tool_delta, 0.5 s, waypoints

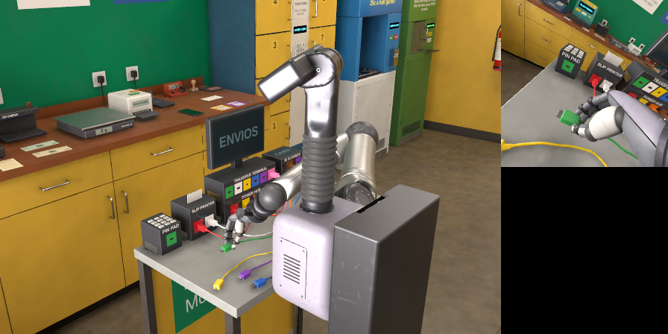R -61 701 1222, -30 94 -19, -52 0 85, 10, tips 12 26 105, 21 50 106, 5 48 105, -9 36 47. Base. Camera 1617, 0 36 93, 100 1 0

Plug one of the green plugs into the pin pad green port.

R538511492481501545490t503521492i497488496m499492496r500499501 B500500500
